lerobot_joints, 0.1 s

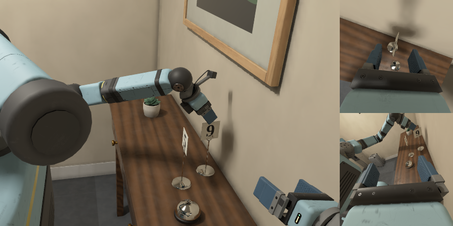R joints 43 14 -26 102 -76 71 -26, 561 -27 346, -15 99 -7, 95 12 -28, 94. L joints 37 67 -26 112 52 -80 -140, 608 499 246, 61 11 -78, 17 -99 0, 64. Torso joints 281. Camera 208 -455 740, 25 86 -44, 97 -25 5
{"right_j1.pos": 43.0, "right_j2.pos": 14.4, "right_j3.pos": -25.9, "right_j4.pos": 102.4, "right_j5.pos": -75.9, "right_j6.pos": 70.9, "right_j7.pos": -25.8, "right_grip.pos": 100, "left_j1.pos": 37.3, "left_j2.pos": 66.5, "left_j3.pos": -26.4, "left_j4.pos": 111.9, "left_j5.pos": 51.7, "left_j6.pos": -79.5, "left_j7.pos": -139.8, "left_grip.pos": 68, "t1.pos": 280.6}

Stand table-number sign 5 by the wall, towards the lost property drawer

{"right_j1.pos": 43.1, "right_j2.pos": 14.4, "right_j3.pos": -26.0, "right_j4.pos": 102.4, "right_j5.pos": -75.9, "right_j6.pos": 70.8, "right_j7.pos": -25.8, "right_grip.pos": 100, "left_j1.pos": 39.9, "left_j2.pos": 65.1, "left_j3.pos": -27.1, "left_j4.pos": 114.5, "left_j5.pos": 47.8, "left_j6.pos": -87.1, "left_j7.pos": -131.0, "left_grip.pos": 68, "t1.pos": 280.6}
